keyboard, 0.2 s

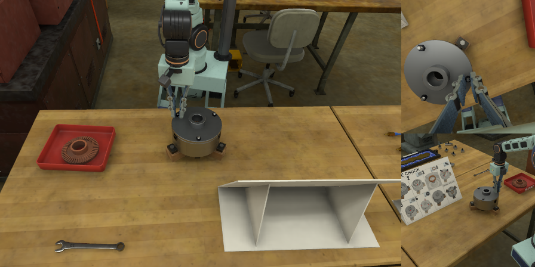R -41 581 642, 0 100 -1, -100 0 9, 12. Base. Camera 1583, 4 73 69, 100 -6 0

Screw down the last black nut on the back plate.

> w1 e24 x5
